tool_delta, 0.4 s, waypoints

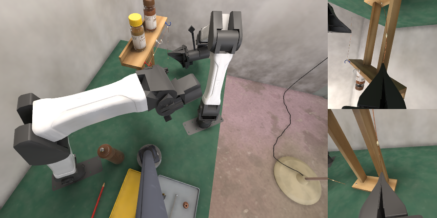R 30 475 562, -98 19 -11, -10 4 99, 0. L -46 400 318, -30 32 90, -95 0 -32, 0. Camera 626, 0 89 46, 100 0 0

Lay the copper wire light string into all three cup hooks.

R500500500500500500540 L500500500500500500540
